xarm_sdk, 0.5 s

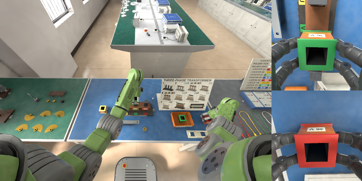R 440 -604 848, 0 0 -100, 1 100 0, 47, tips 18 -32 132, 18 32 131, -18 31 130, -18 -32 132. L 546 -3 1003, 0 0 -100, 100 -1 0, 45, tips 18 30 146, 18 -31 146, -18 -31 146, -18 30 146. Base. Head 0 52. Camera 110 -3 1675, 61 0 -79, 0 -100 0
right.set_servo_cartesian([440.2, -603.5, 848.3, 180.0, 0.1, 179.6])
right.set_gripper_position(319)
right.move_thumb(18.4, -31.6, 132.4)
right.move_index(18.4, 31.7, 131.3)
right.move_middle(-18.4, 31.4, 130.3)
right.move_ring(-18.4, -31.8, 131.7)
left.set_servo_cartesian([546.1, -2.8, 1003.1, 179.9, -0.1, 89.6])
left.set_gripper_position(302)
left.move_thumb(18.0, 30.0, 146.1)
left.move_index(18.4, -30.8, 146.2)
left.move_middle(-18.4, -30.9, 146.2)
left.move_ring(-18.4, 29.9, 146.3)
base.move(0.0, 0.0, 0.0)
head.move(0.0, 52.1)

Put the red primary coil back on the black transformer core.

right.set_servo_cartesian([444.8, -581.7, 930.2, 180.0, 0.1, 183.4])
right.set_gripper_position(203)
right.move_thumb(18.4, -18.5, 128.6)
right.move_index(18.4, 10.4, 122.4)
right.move_middle(-18.4, 12.1, 123.1)
right.move_ring(-18.4, -11.3, 123.0)
left.set_servo_cartesian([545.7, -2.7, 959.9, 179.9, -0.1, 89.6])
left.set_gripper_position(203)
left.move_thumb(18.0, 19.5, 143.6)
left.move_index(18.4, -15.3, 142.2)
left.move_middle(-18.4, -15.4, 142.7)
left.move_ring(-18.4, 14.9, 142.8)
